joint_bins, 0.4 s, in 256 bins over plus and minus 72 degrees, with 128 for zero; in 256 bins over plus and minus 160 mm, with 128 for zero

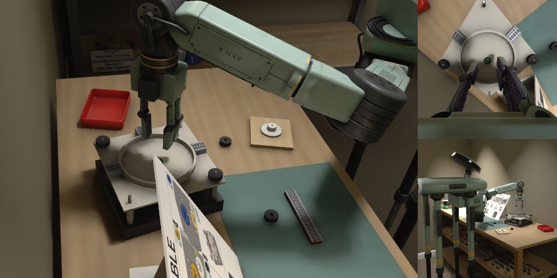R joints -55 107 75 83 74 106 95, 759 103 152, -1 0 -100, -79 61 0, 38. Torso joints 578. Base. Camera 883 787 703, -24 -74 -63, -97 25 7

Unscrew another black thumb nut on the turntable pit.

157 128 133 91 137 131 195 80 128 128 128 128
